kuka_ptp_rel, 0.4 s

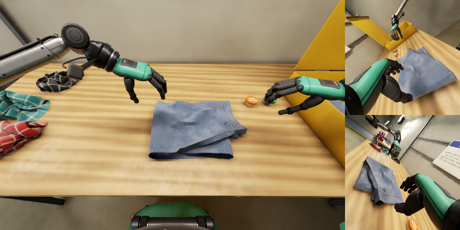R joints 42 100 -47 102 163 -58 -90, 429 -341 975, 17 42 -89, 37 81 45, 46, tips 15 17 124, 21 77 126, 4 77 126, -12 77 122, -28 80 109. L joints 86 57 -73 108 116 -60 -42, 456 77 990, 1 -20 -98, -6 98 -20, 77, tips 15 -1 125, 21 -93 126, 4 -92 126, -13 -93 122, -27 -94 107. Torso joints 227. Base. Head 0 42. Camera 144 0 1273, 64 0 -77, 0 -100 0

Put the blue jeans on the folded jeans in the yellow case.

R: PTP_REL {A1 5.98, A2 5.36, A3 -0.69, A4 4.01, A5 -4.01, A6 6.30, A7 12.11}
R: GRIP(48.2)
R: SET_index({index_x 0.0, index_y 1.1, index_z 0.0})
R: SET_middle({middle_x 0.0, middle_y 1.2, middle_z 0.0})
R: SET_ring({ring_x -0.1, ring_y 1.2, ring_z 0.0})
R: SET_little({little_x 0.0, little_y 0.9, little_z 0.0})
L: PTP_REL {A1 -0.47, A2 -0.71, A3 -1.00, A4 1.84, A5 -1.54, A6 0.87, A7 0.45}
L: GRIP(84.8)
L: SET_thumb({thumb_x -0.1, thumb_y 4.3, thumb_z 0.0})
L: SET_index({index_x -0.2, index_y -3.3, index_z 0.0})
L: SET_middle({middle_x 0.0, middle_y -2.5, middle_z 0.0})
L: SET_ring({ring_x 0.0, ring_y -2.5, ring_z 0.0})
L: SET_little({little_x 0.3, little_y -3.0, little_z -1.1})
SET_torso({t1 -4.1})
